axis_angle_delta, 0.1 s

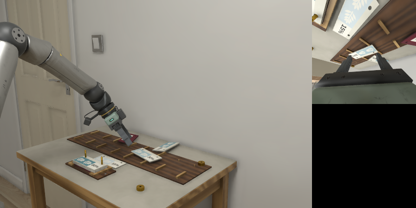R 626 108 77, 36 -41 -84, 68 73 -7, 75. Base. Camera -134 -690 466, 74 64 -22, 65 -76 -1

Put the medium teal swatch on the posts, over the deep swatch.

position: 5.8 -1.6 -0.3; rotation: -0.06 0.01 1.00 18.0
base: 0.0 0.0 0.0
